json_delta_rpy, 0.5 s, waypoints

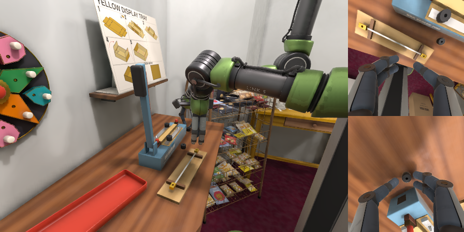R 474 -220 35, -4 2 -100, -89 46 5, 30, tips 0 -24 145, 12 23 147, -12 22 146. L 371 58 118, 0 0 -100, 26 -97 0, 30, tips 0 24 145, 12 -23 146, -12 -23 146. Base. Camera 272 569 382, 31 -88 -35, -94 -34 2

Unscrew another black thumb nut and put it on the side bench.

{"right": {"position": {"x": -0.1, "y": 0.2, "z": 30.3}, "rotation": {"roll": 0.0, "pitch": 0.1, "yaw": 0.0}, "thumb": {"thumb_x": 0.0, "thumb_y": 0.5, "thumb_z": -0.1}, "index": {"index_x": 0.0, "index_y": -0.1, "index_z": 0.1}, "middle": {"middle_x": 0.0, "middle_y": -0.7, "middle_z": 0.0}}, "left": {"position": {"x": 0.2, "y": 0.0, "z": -0.1}, "thumb": {"thumb_x": 0.0, "thumb_y": 0.1, "thumb_z": 0.0}, "index": {"index_x": 0.0, "index_y": -0.1, "index_z": -0.1}, "middle": {"middle_x": 0.0, "middle_y": -0.1, "middle_z": -0.1}}, "base": {"forward": 0.1, "left": 0.0, "turn_left": 0.0}}
